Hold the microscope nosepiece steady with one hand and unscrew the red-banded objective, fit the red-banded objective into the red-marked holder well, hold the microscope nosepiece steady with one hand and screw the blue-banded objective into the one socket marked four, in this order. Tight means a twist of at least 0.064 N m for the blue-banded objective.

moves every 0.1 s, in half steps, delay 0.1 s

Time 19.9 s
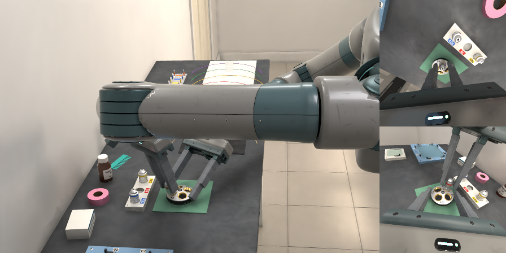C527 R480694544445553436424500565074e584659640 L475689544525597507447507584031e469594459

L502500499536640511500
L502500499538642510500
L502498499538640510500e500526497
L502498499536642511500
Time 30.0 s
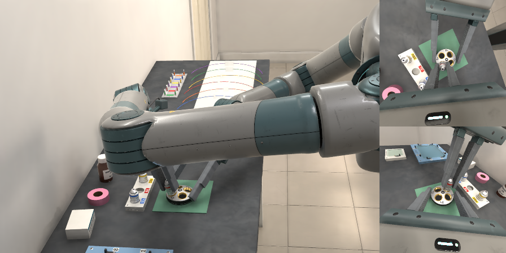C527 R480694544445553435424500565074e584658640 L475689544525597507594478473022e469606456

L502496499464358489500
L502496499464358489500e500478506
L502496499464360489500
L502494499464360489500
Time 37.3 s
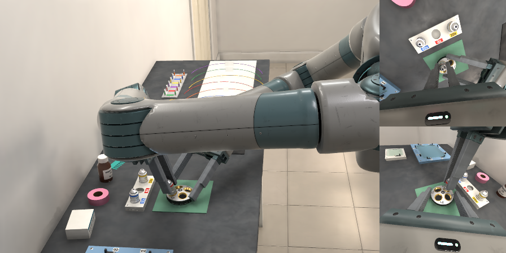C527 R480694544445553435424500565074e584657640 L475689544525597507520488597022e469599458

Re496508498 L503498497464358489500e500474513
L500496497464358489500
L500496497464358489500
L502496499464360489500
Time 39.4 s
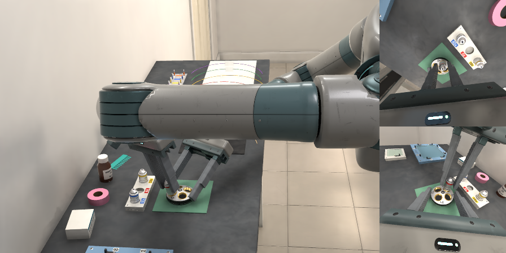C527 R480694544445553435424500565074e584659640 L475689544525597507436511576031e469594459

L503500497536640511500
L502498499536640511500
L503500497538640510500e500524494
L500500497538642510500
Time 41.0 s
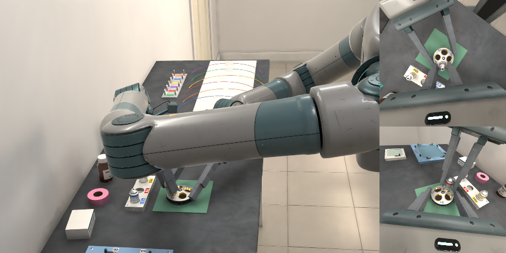C527 R480694544445553435424500565074e584659640 L475689544525597507543495410031e469609456

L502498499538640510500
L503498497536640511500
L503498497536640511500e501508502
L503500497533634511493
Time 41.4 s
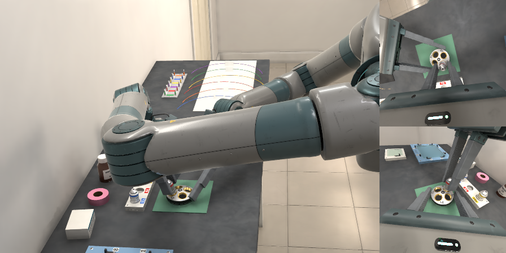C527 R480694544445553436424500565074e584658640 L475689544525597507455518413031e469612455

L502500499525596507500
L502498499514552504493
hold
L502498499500496500500
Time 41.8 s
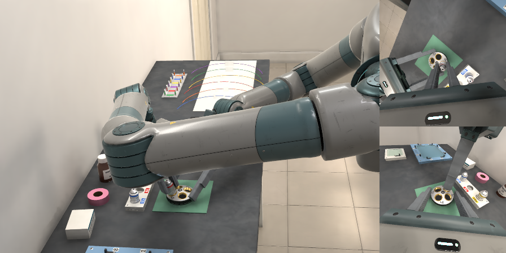C527 R480694544445553436424500565074e584659640 L475689544525597507423524441022e470613455

L502498499489454496500
L502496499478410493493
L502496499468378491500
L502496499465366490500
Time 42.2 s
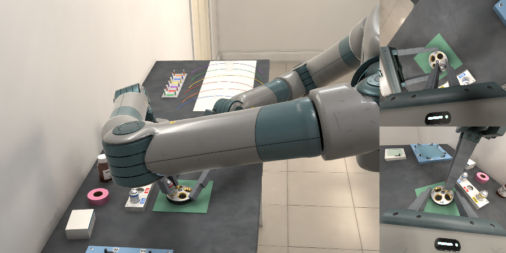C527 R480694544445553436424500565074e584658640 L475689544525597507453519414022e469612455

L500496497464362489500
L500496497464360489500e498484504
L500496497464360489500
L500496497464360489500
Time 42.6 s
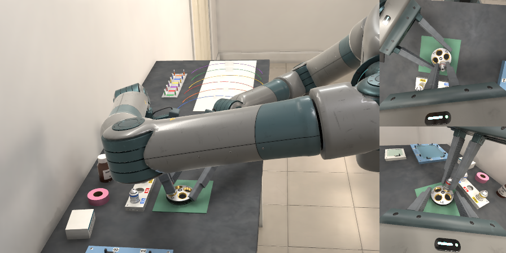C527 R480694544445553435424500565074e584658640 L475689544525596507521502402022e469611455

L502496499464360489500
L502496499464360489500
L502496499462360490500
L502496499462360490500e500482506
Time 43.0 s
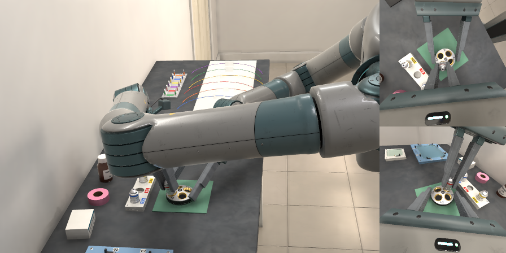C527 R480694544445553435424500565074e584658640 L475689544525596507585481450022e469608456

L502496499464360489500
L500496497465360490500
L502496496465360490500
L502496496464360489500e498476507
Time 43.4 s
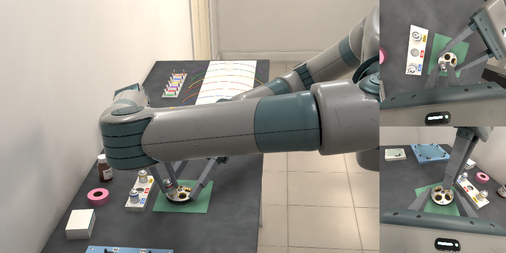C527 R480694544445553435424500565074e584658640 L475689544525597507591474531022e469605456

L500496497464360489500
L502496499464362489500
L502496499464362489500
L502496499464360489500
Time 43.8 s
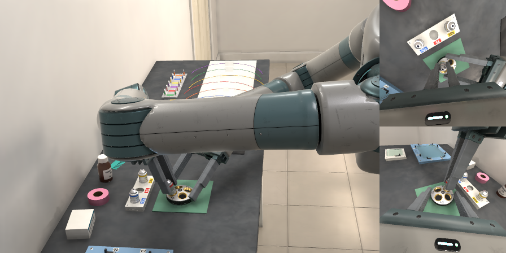C527 R480694544445553435424500565074e584659640 L475689544525596507537483592022e468601457

L502494499464360489500
L502494499464360489500
L502496499464360489500
L502496499462358490500
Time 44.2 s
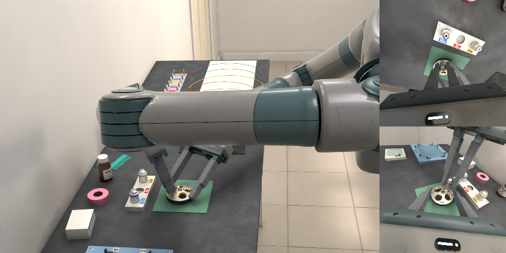C527 R480694544445553435424500565074e584659640 L475689544525596507449507585022e469596458

L503496497464362489500
L502494499472398492500
L500492497486442496500
hold
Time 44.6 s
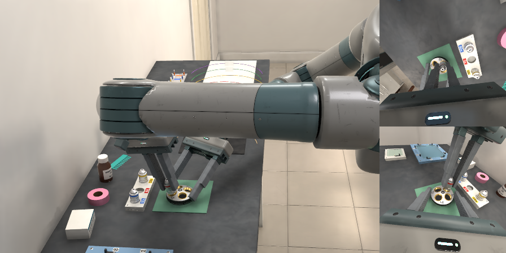C527 R480694544445553436424500565074e584659640 L475688544525597507409521536022e469592460

hold
hold
hold
L495478497
R500498497500500500522 L483460499501502502500
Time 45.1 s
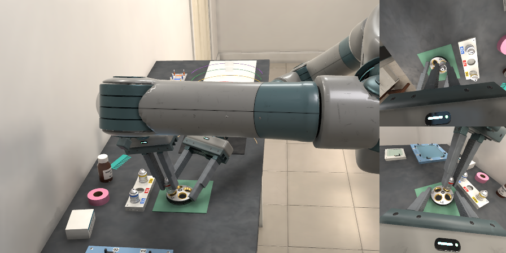C527 R480694544445553436424500565074e584659640 L475688544525597507408521533022e469592460

L450446512506506510500
L420446530510512518500
L399460542512514526500
R504496502 L399480545512514526500
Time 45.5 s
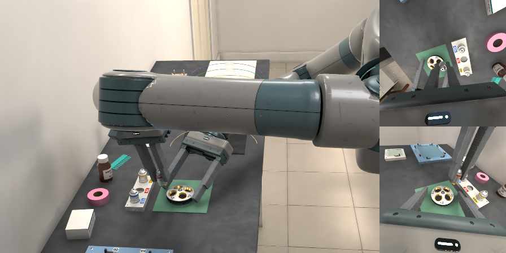C527 R480694544445553436424500565096e584659640 L468681545521597509408516536022e469588460

R513482512 L424512534510510521500
R525464526 L456538519506506513500
R539440548507496502500 L481552506504504507500
R548426567518488506493 L496550501
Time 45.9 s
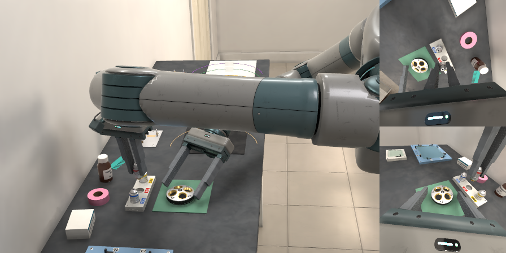C527 R481692546445553436424500565096e585658642 L454681552510598514410503543022e470589464

R541430581542472512500 L499534498
R525446584564454519500 L502516499
R511462583578440520493
R503472580582432519500
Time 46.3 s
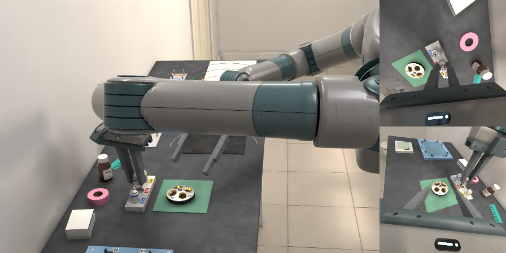C527 R488681559449562440417484554089e588644652 L453688553509599514410502544022e470594465

R501476578581426514493
R501476578577422510500
R503476580575416504493
R501474581571414500500
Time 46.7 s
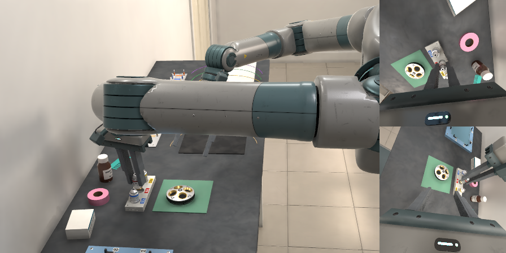C527 R488677572464582456408461503075e579628654 L453688552509599514410502544022e470594465

R501472581567410495493
R500472579560408490500e428428478
R501472578555408484493e430430474
R503472574550412481500
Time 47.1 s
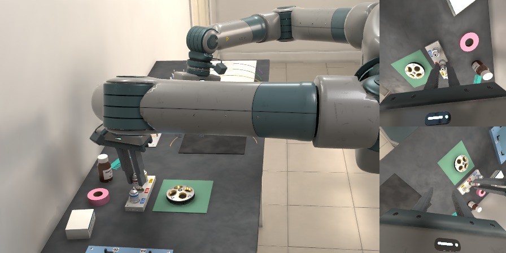C527 R488673586482596477422472444061e568616653 L453688552509599514410502544022e470594465

R501476560540428482493
R501482544528446486500
R501488526516470491494
hold
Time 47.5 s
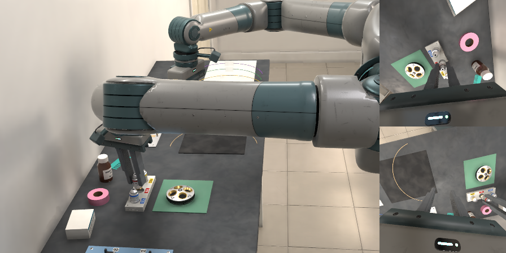C527 R488669597498600496453496412047e559607649 L453688552509599515410502544022e470594465

R501496502503496497500
hold
hold
hold
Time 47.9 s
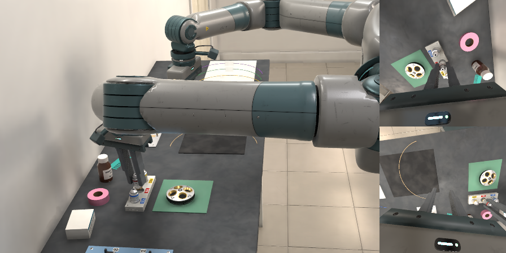C527 R488669599500600500459500409041e558606648 L453688552509599515410502544022e470594465

L503506500501500502500
R503498497 L506514500503498503500
L506520500
L502518499
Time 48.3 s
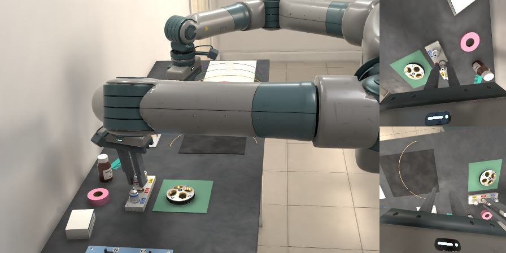C527 R488669599500600500459500409041e558606648 L453690553508599515410500543022e469594465

L502512496
L500506494498500501500
L500502494497500503500
L500500494493500504500
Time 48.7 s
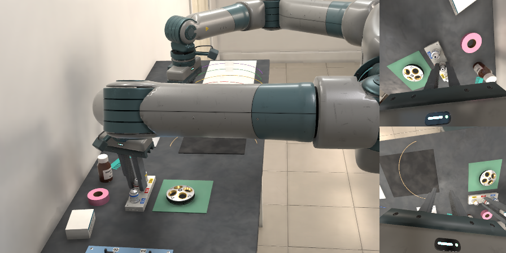C527 R488669599500600500459500409041e558606648 L453692552507599515410500543022e470595465

L502502499482502510500
L504504502471500515500
L503502503475500514500
L503500500485500507500
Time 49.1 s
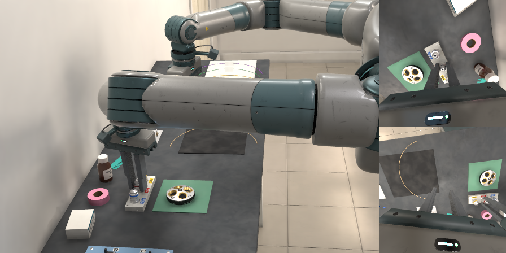C527 R488669599500600500459500409041e558606648 L453693553502600504410500544022e471594471

hold
hold
hold
hold
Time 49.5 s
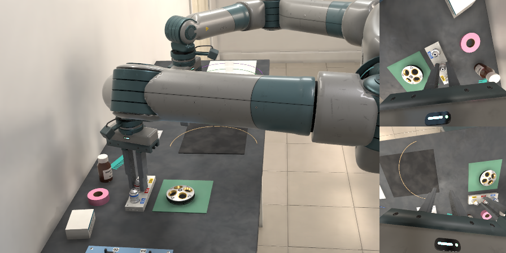C527 R488669599500600500459500409041e558606648 L453693553500600500410500544022e472592476

L502500499500500500516
hold
hold
hold
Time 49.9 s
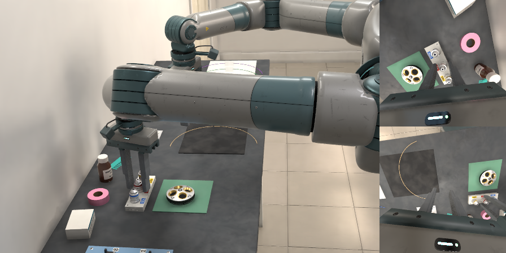C527 R488669599500600500459500409041e558606648 L453693553500600500410500544038e472593476

L503486497
L503466497
L502432496502504499500
L502398493502510499500
L507398483508534493507
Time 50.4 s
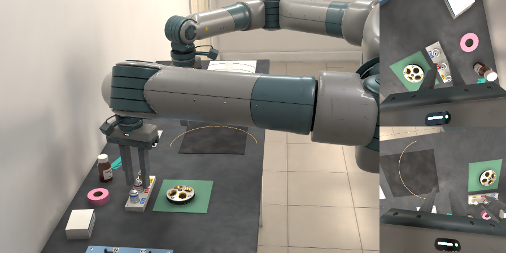C527 R488669599500600500459500409041e558606648 L453687553500600500411500545038e472587474

L512428468516568488500
L515466456525598486505
L517490449532614485500
L518498447538618489506
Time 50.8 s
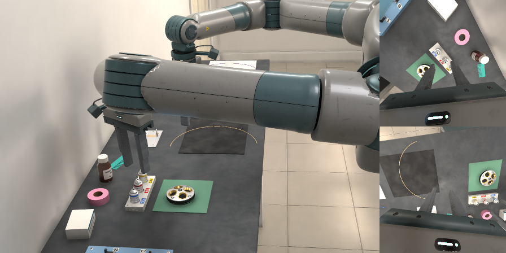C527 R489669599500600499459500409041e558606648 L455676549506600507429500570051e470585464

L521500448542618493500
R496498490501498502500 L521498448546616498506
R485500471501492502500 L519496449551616501500
R467504444500484500500 L518496447554614504506
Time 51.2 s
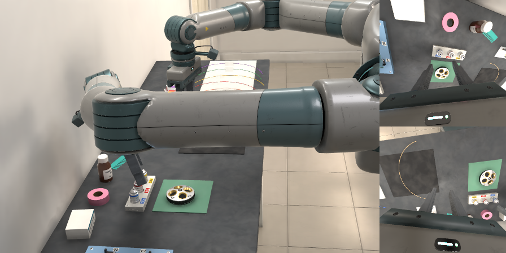C527 R488669598500600500459500409041e558606648 L458676540521596520489482598063e468594446

R447508414500476500500 L517498446559612507500
R433512392500470500500 L517498446563608512506e514562422
R425512377501466502500 L518496447567604516500
R423512371501464502500 L518494447571602521506
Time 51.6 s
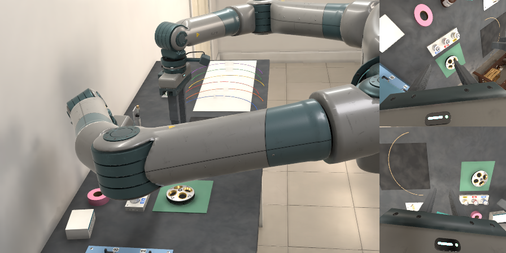C527 R479670584500600500472500404041e543607636 L460675531537587534555451568075e470608428

R422510369501462502500 L519494449575598522500
R422510369500462500500 L518494447579594527506
R422512369498462501500 L518494447581590530500
R425514377500464503500 L517494449584586533506
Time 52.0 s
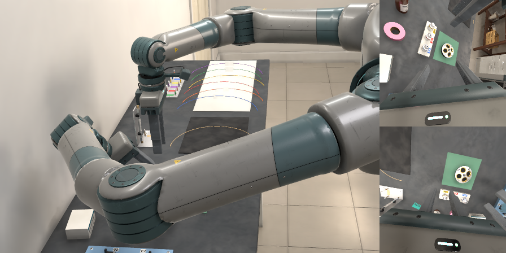C527 R467672565501600500491500400041e530608621 L463675523547577544582443511087e473616419

R432518387500468503500 L518494450587584536500
R446526410500474503500 L517500456587576536504
R462536438500482503500 L519512467584568536500
R478544466500490503500 L518528487567550529500
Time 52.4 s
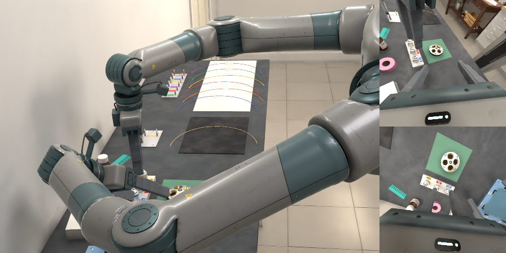C527 R454676545501600500511500401041e519609601 L465674514557562553580471448097e479627411

R491548487 L515538508541530517500
R499540498 L511536519
R501524502
R503508500
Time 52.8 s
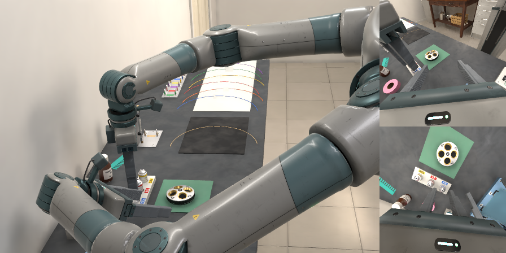C527 R451684541500600500515500401041e517613595 L467680514563552557567500426097e482637412

hold
R504498499
hold
hold
